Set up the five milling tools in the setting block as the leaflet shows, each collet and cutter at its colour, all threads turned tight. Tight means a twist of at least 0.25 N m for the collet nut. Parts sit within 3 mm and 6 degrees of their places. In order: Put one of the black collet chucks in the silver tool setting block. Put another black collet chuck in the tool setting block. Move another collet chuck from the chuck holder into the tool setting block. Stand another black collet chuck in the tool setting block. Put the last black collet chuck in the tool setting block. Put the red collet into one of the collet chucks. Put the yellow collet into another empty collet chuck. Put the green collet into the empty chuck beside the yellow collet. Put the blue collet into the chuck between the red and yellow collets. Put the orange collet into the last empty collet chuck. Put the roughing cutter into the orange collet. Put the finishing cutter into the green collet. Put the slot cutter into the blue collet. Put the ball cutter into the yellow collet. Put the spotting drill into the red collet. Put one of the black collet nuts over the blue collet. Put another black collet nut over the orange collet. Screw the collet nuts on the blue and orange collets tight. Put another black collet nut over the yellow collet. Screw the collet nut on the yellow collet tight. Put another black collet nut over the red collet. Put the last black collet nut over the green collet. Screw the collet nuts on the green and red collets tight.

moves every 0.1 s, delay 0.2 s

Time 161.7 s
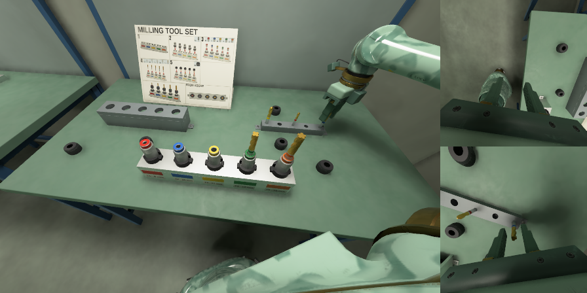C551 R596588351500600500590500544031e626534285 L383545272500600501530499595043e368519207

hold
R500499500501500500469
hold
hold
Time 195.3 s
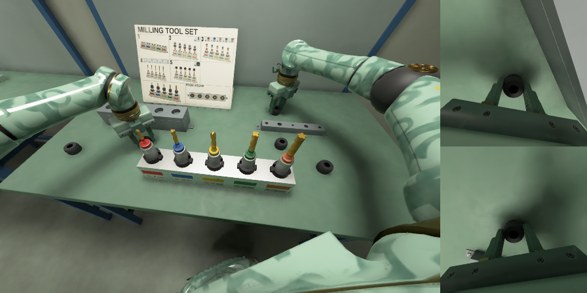C551 R562601382500600501590500544040e592540316 L435603336500600500579500562040e401540272

R498476495 L503478498
R492465485 L511466494501502500500
R485460474 L519458491
R480458466e514476491 L525455489500503500500
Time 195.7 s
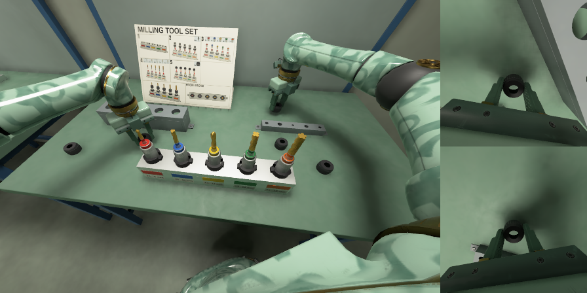C551 R561593379500600501590499544040e595536314 L437595335500600501579500561040e400535272

R479459464e512477491 L529456487499503500500
R479461463e509479492 L530457486500503500500
R479461463e505477493 L530457487500503500500
R478460463 L530456487500503500500
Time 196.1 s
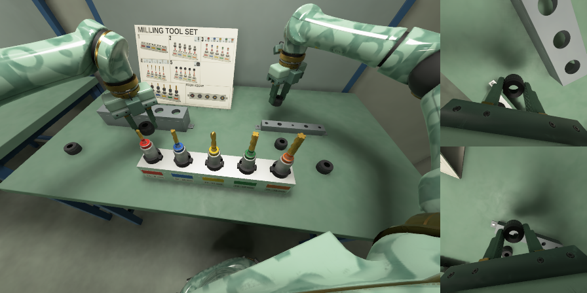C551 R552576365500600502590499544040e600527310 L448576330499600501582500558040e403524272

R478460462 L530457487500503500500
R478461462 L529458487500503500500
R477461463 L527460488499503500500e516479500
R478461463 L522467489
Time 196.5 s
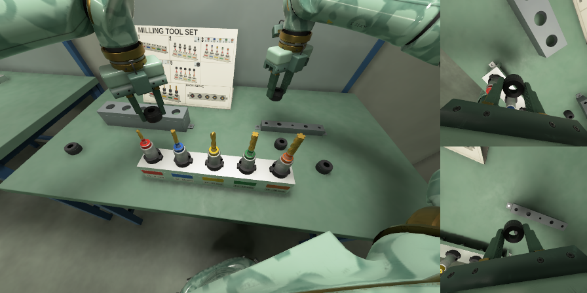C551 R543560350500600502590499544040e601517308 L460559325499600501584500554040e410513273

R479462465 L516477493500502500500
R483469471 L508487496
R487478479
R493488488
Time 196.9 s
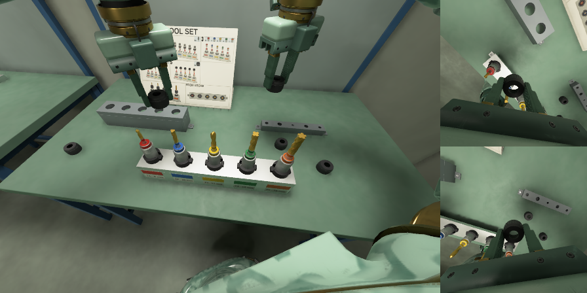C551 R534545336500600502590499544040e598506305 L468548321499600501586500551040e415507273

L500500500
hold
hold
B500501500
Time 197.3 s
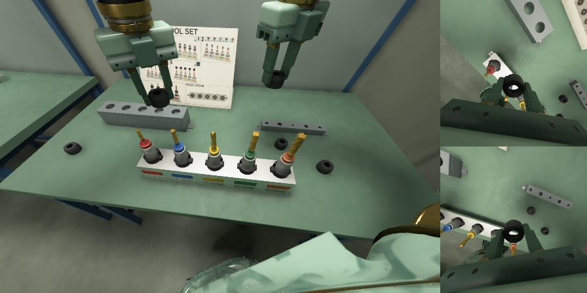C551 R533542333500600501590499544040e597504304 L468548321499600501586500551040e415507273

B497506493
B492516479
B486528465
R499497497 B482538454
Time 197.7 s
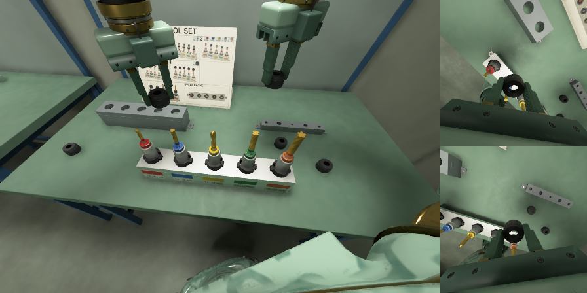C551 R533542333500600500590500544040e597504304 L468548321499600500586501551040e415507272

B480543447
B479545443
B480544445
B482539451
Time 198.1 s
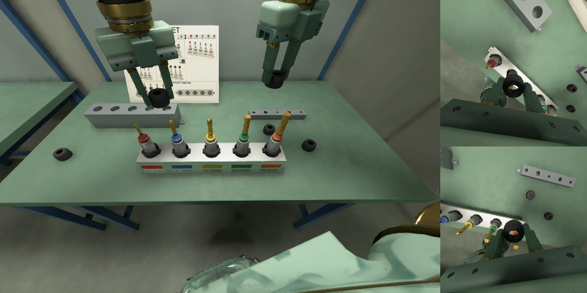C551 R532542333500600501590500544040e597504305 L468548321499600501586500551040e415507273

B485531462
B490520475
hold
R501500501499500500500
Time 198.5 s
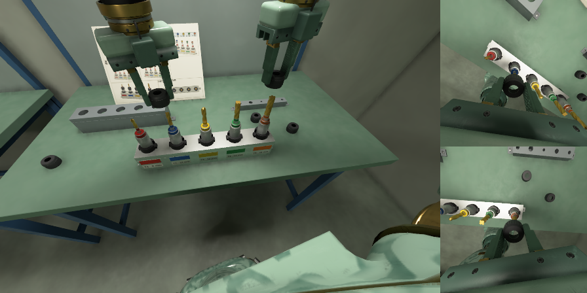C551 R533542333500600501590499544040e597504305 L468548321499600501586500551040e415507273

hold
hold
R500498498500498500500 L500499498500498500500
R500500499500489500500 L500499499500490500500
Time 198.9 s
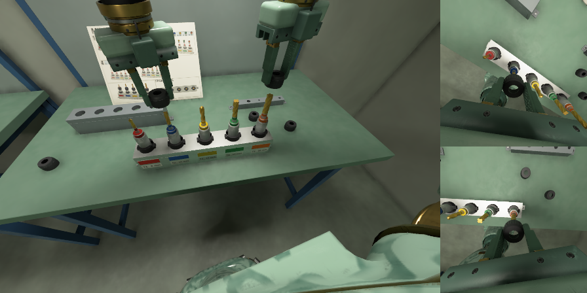C551 R532542333500600500590500544040e597504305 L468548321499600501586500551040e415507273

R500501500500478500500 L500500500500480500500
R500501499500464500500 L500500499500467500500
R500500499500453500500 L500500499501457500500
R501500499500448500500 L500500499501452500500
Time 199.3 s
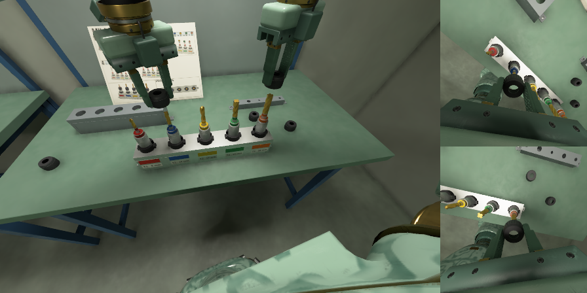C551 R532542333500600500572500570040e597506306 L468548321499600500568500574040e415508273

R501501499500447501500e500511505 L500501499501450500500e499510504
R500501499500447501500e500507503 L500501499500450499500
R500501499500447500500e500502501 L501501499500450499500
R500501499500446500500e499501501 L500500499500450500500
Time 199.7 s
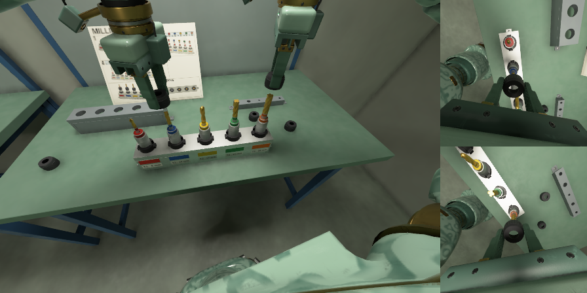C551 R533543333500600500502500600040e597511308 L468549321499600501502499600040e414512274

R500500498500446500500e501504501 L500500499501450500500
R501501499500446500500e501504501 L500501499501449500500
R500501499500446500500e501504501 L500501499500449500500
R500500499500446501500e501504501 L501500499500450500500
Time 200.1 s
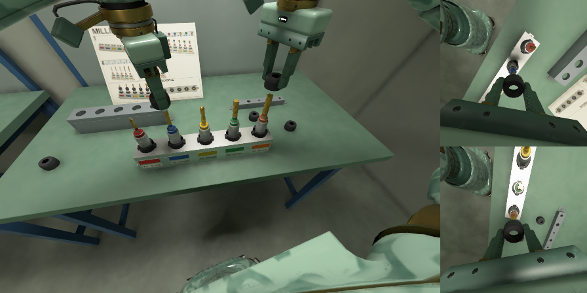C551 R533544333500600500430500571040e597512309 L468549321499600501433499575040e414515276

R500501499500446501500e501504501 L501501499500450500500
R501501499500447500500e500501500 L500500499501450500500e500504501
R500501499500446500500e499501501 L500501499501449500500
R500500499500446501500e500502501 L500500499500449500500e500500500
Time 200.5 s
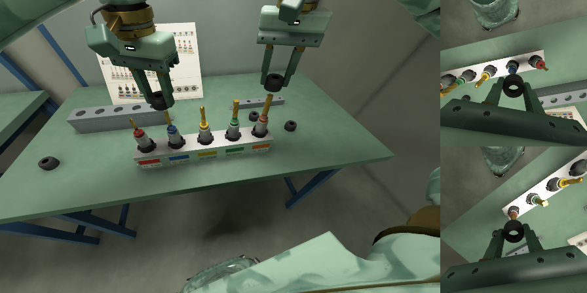C551 R533544333500600500400500500040e597514309 L468550321499600501400499510040e415519277

R500500499500446501500e500503501 L501500499500450500500
R501501499500446500500e500503501 L500500499501450500500e500499500
R500501499500446500500e500502501 L500500499501450500500e499498499
R500500498500447501500e500503501 L500500499500449500500
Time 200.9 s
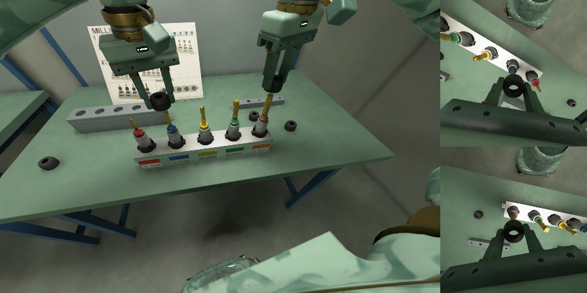C551 R533545332500600501430501428040e597515309 L468550321499600501420500440040e415520277

R500501499499449501500e500503501 L500501499500449499500e499501500
R501501500499458500500 L501501500500450499500
R500500499500470500500e500501500 L500500499501450500500e500500500
R500499498500484500500 L500501499500449500500e499499499
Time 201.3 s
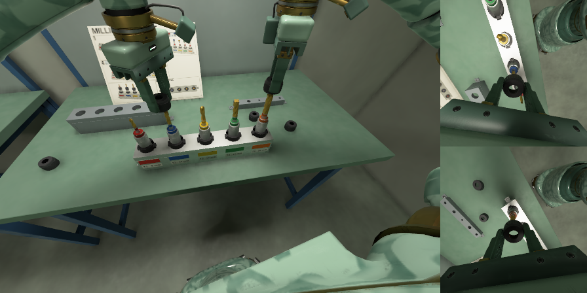C551 R533546332500600500495500400040e597516310 L468551321500600501482500402040e414520277

R500499499500494500500 L500500499500449500500
R500499499 L500500499500450500500e500501500
L500500499501453500500
L500500499501462500500
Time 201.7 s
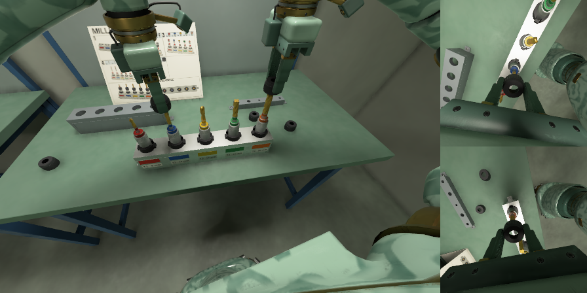C551 R533546332500600500510500400040e597516310 L468552321499600500554501416040e415520277

L501500499500472499500
L501500499500485500500
L500500499500495500500
L500499499
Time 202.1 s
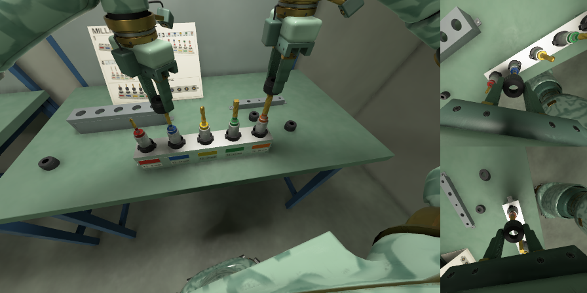C551 R533546332500600500510500400040e597516310 L468552321499600500584501446040e415522278

hold
hold
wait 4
R502499499 L501499499
hold
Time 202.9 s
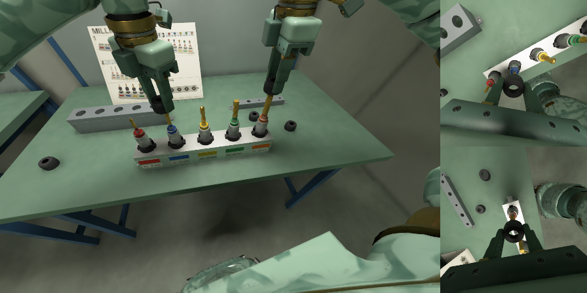C551 R533546332500600500510500400040e597516310 L468552321499600501584501446040e415522278

hold
hold
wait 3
R499507500501500500500 L501508500
R499516500 L502518500
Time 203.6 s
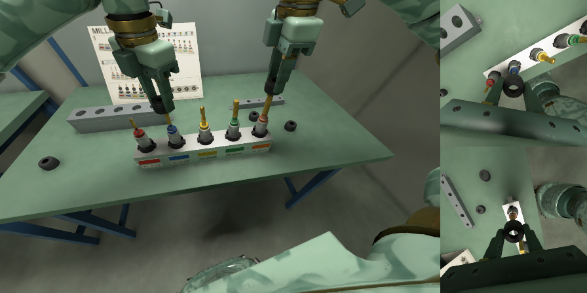C551 R533546332500600500510500400040e597516310 L468552321499600501584501446040e415522278

R499520500 L501526500500500499500
R500518500 L500529500
R500516499 L500530499
R500515499 L500528499
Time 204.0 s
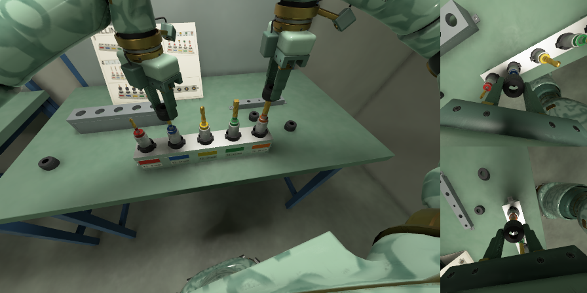C551 R533552332500600501510500400040e598521311 L468560321500600500584500446040e413530278

R500520499 L500522499
R500527499 L500516499
R500528499 L500508499
R500524499 L500502499
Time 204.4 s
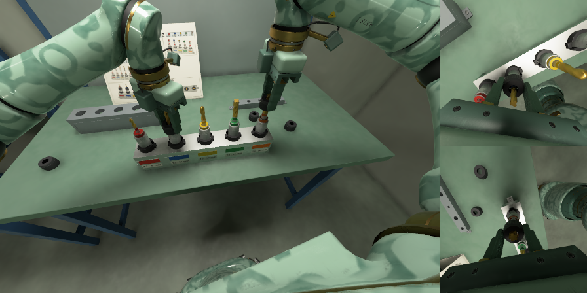C551 R533561333500600501509501400040e599527311 L468571321500600501584500446040e412537278

R500518499
R500513499
R500507499
hold
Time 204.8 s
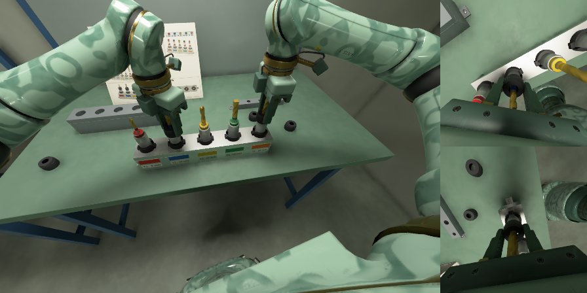C551 R533571333500600501510501400040e600533312 L468572321500600501584500446040e412538278

R500501499500499500500 L500501499499500500500
hold
R500501499500500500500
hold
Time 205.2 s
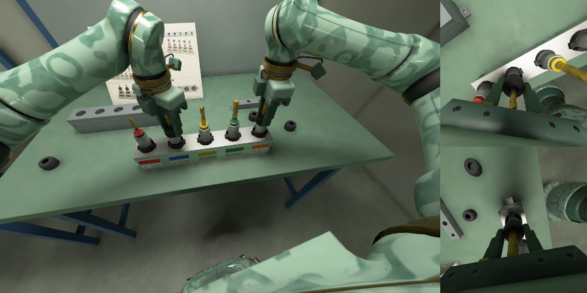C551 R533572333500600501510501401040e600533311 L469572322500600501584500446040e412538279

R499501499500504500500 L499501499499503500500
R499501499500523500500 L499501499499523500500
R499501499500544500500 L499501499500544500500
R500501499500555500500 L500501499500555500500
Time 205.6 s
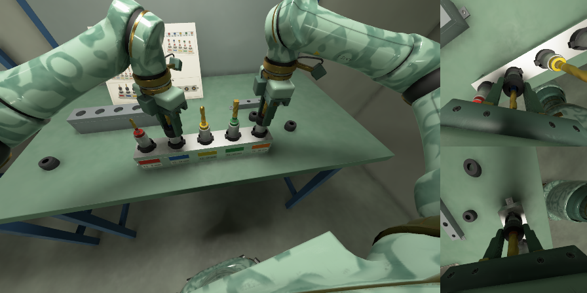C551 R533572333500600501496501400040e600532311 L468572322500600501576500436040e412537279

R500501499500557500500 L500501499500557501500
R500501499500557500500e501485497 L499501499500557501500
R500501499500557500500 L499501499500557501500
R500501499500557500500 L499501500500557501500
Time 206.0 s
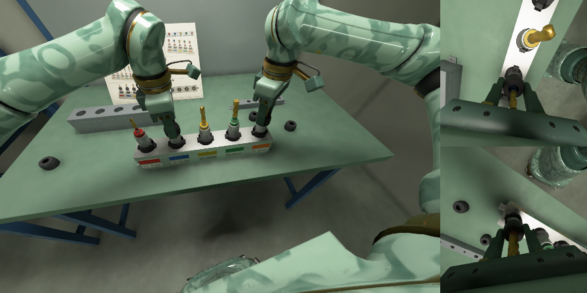C551 R533572333500600501425501434040e601527310 L469573321501600500506500400040e411531278

R500501499500558500500 L499501500500557501500
R500501499500558500500 L499501500500557500500
R500501500500557500500 L499501500500557500500
R500501500500557500500e499485497 L499501500501557500500e500493499
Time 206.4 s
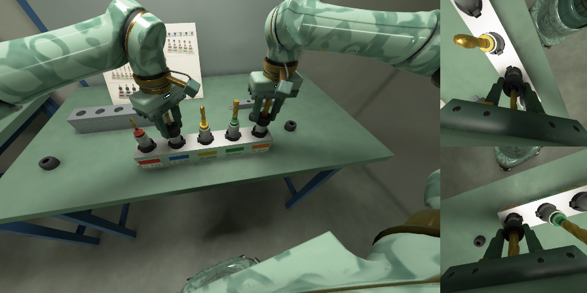C551 R533572333500600501401500512040e601522309 L469573321501600500430500429040e411526277

R500501499500557500500 L499501500501557500500
R500501499500557500500 L500501500501557500500
R501501499500557500500 L500501500501557500500
R501501499500557500500 L500501500501557500500
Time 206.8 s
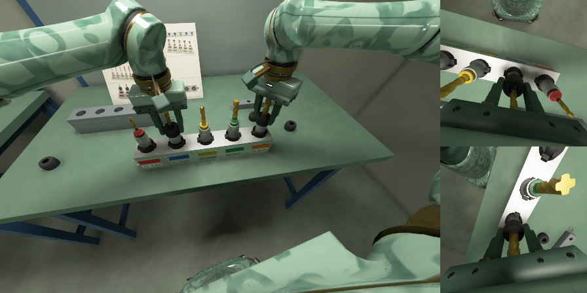C551 R533572333500600501442499581040e601516308 L468573321500600500400500504040e411522276

R501501499500557500500e496484496 L500501500501557500500
R500501499499557500500 L500501500500558500500
R500501499499557500500 L500501500500558500500
R500501499500557500500 L500501500500557500500
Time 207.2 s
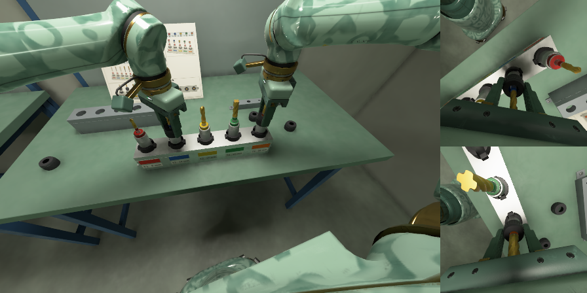C551 R533572333500600501521499598040e600510306 L468573322500600500436500577040e412519276

R500501499500557500500e499495498 L500501500500557500500
R500501499499557500500e501501500 L501501500500557500500
R500501499499557500500e500502501 L501500500500557499500
R500501498500557500500e499499500 L501500499500557499500
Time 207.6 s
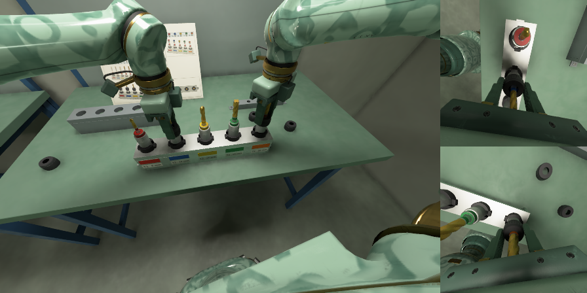C551 R533572333500600501587500550040e599507305 L468573321500600500514500599040e412515275

R500501498500553500500e501501500 L500500499501553500500
R500501498500534500500 L500500499501534500500
L500500499500513500500
hold
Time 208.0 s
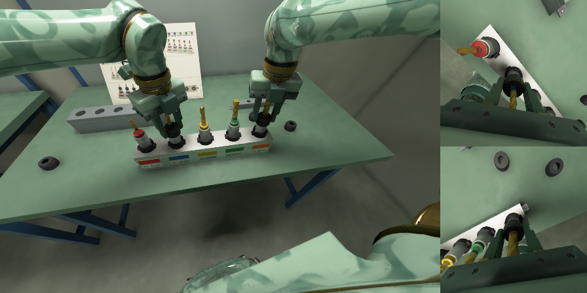C551 R533572333500600501598500482040e599507305 L468573321500600500575500566040e412514274

hold
R500502499500500500514 L500501499500500500514
hold
R500501499
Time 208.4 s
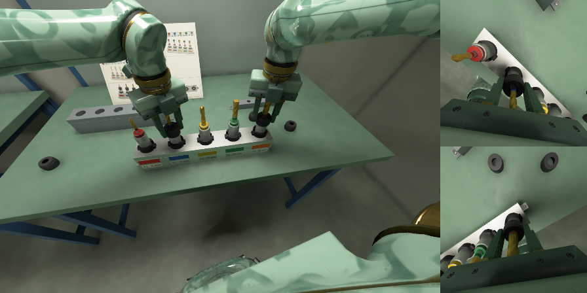C551 R533572333500600501598500480052e599507305 L468573321500600500576500565054e413514275

hold
R500498499500496500500 L500499500500496500500
R500499499500477500500 L500499500500476500500
R500500500499456500500 L500499499500456500500
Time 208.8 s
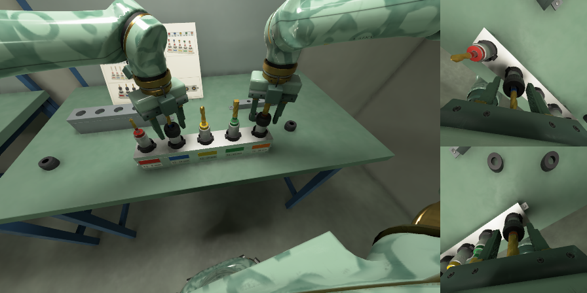C551 R533572333500600501598500483054e599507305 L468573321500600500575500566054e413514275

R500500500499446500500 L500500499500446500500e498508502
R500499499500444500500 L500499500500444500500
R500499499500443500500 L500499500500443500500
R500500499500443500500 L501499499500443500500
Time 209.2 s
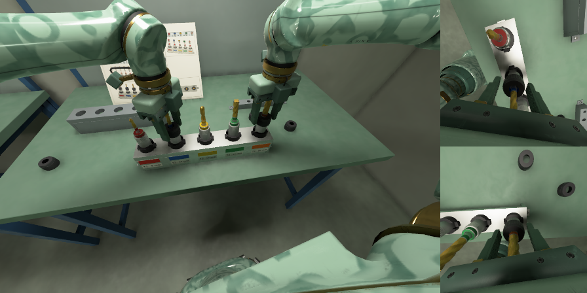C551 R533572333500600501586500552054e600513307 L468573321500600500512500599054e412516275

R500500500500444500500 L500500499500443500500
R500500500500444500500 L500500499500443500500
R500499499500443500500 L500500499500443500500
R500499499500443500500 L500499500500444500500e499510502
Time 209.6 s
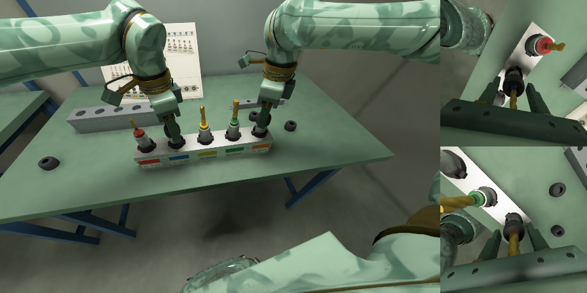C551 R533572333500600501519499598054e601519308 L468573321500600500434500575054e411519275

R500500499500444500500 L500499500500444500500
R500500500500444500500 L500500499500443500500
R500500500500444500500 L500500499500443501500
R500499499500444500500 L500499499499444500500
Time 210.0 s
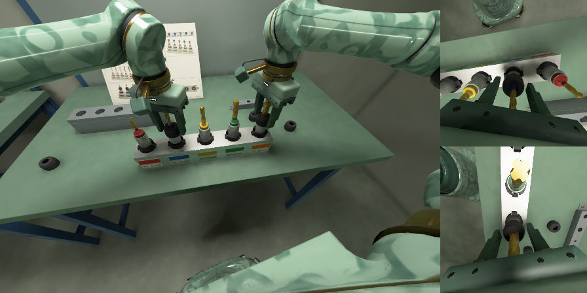C551 R533572333500600501440500580054e601524310 L468573321501600500400501502054e411523276

R500499499500443500500 L501499500499444500500
R500499499500443500500 L500500500500444500500
R500500500500444500500 L500500499500444501500
R500500499500444500500 L500500499500443500500e500513502
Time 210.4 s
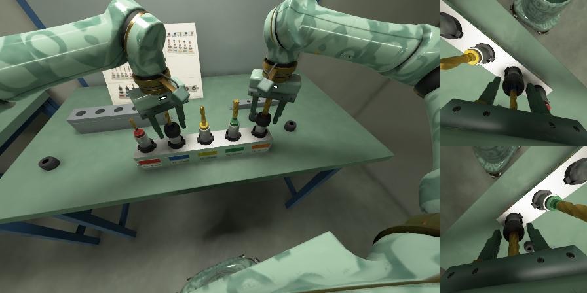C551 R533572333500600501400500509054e601530311 L468573322500600500431500427054e411526277

R500499499500444500500 L500499499500443500500
R500499499500443500500 L500500499500444500500
R500500499500443500500 L500499500500444500500
R500500499500444500500 L500500500500443500500
